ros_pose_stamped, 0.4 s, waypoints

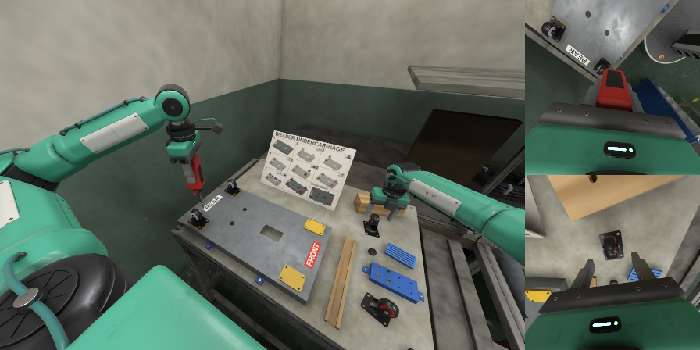R 767 -124 87, -1 -1 -100, 22 -98 0, 70. L 385 440 327, 0 1 -100, -87 -50 -1, 42. Base. Camera 122 39 644, 69 41 -60, 51 -86 0
right_pose: {position: {x: 0.7670, y: -0.1244, z: 0.0873}, orientation: {x: 0.994, y: 0.111, z: -0.004, w: 0.003}}
right_gripper: {position: 0.0700}
left_pose: {position: {x: 0.3845, y: 0.4396, z: 0.3272}, orientation: {x: -0.866, y: 0.501, z: 0.002, w: 0.006}}
left_gripper: {position: 0.0419}
base: {forward: 0.0000, left: 0.0000, turn_left: 0.000}

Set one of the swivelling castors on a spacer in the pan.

right_pose: {position: {x: 0.7632, y: -0.1247, z: 0.0104}, orientation: {x: 0.994, y: 0.111, z: 0.001, w: 0.005}}
left_pose: {position: {x: 0.3842, y: 0.4396, z: 0.3282}, orientation: {x: -0.866, y: 0.501, z: 0.002, w: 0.006}}
left_gripper: {position: 0.0318}
base: {forward: 0.0001, left: 0.0002, turn_left: 0.000}
